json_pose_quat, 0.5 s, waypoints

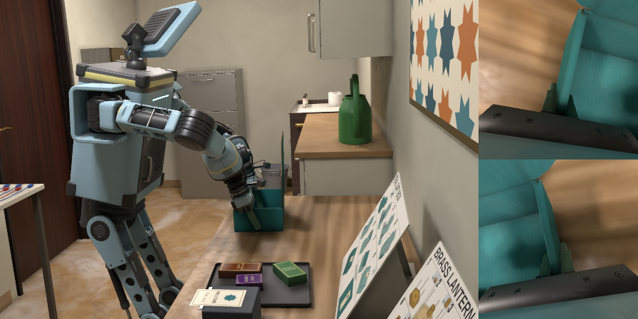R 458 -102 24, 39 3 -92, 8 -100 0, 9. L 433 142 18, 34 3 -94, 7 -100 0, 9. Base. Camera 725 -1728 612, -19 96 -21, 98 18 -6
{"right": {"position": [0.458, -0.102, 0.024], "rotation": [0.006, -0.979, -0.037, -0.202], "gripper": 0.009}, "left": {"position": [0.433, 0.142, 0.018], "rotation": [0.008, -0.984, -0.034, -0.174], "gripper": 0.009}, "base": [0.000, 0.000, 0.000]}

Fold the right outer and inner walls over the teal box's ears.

{"right": {"position": [0.458, -0.105, 0.009], "rotation": [0.007, -0.978, -0.041, -0.203], "gripper": 0.014}, "left": {"position": [0.434, 0.142, 0.017], "rotation": [0.009, -0.984, -0.030, -0.175], "gripper": 0.000}}
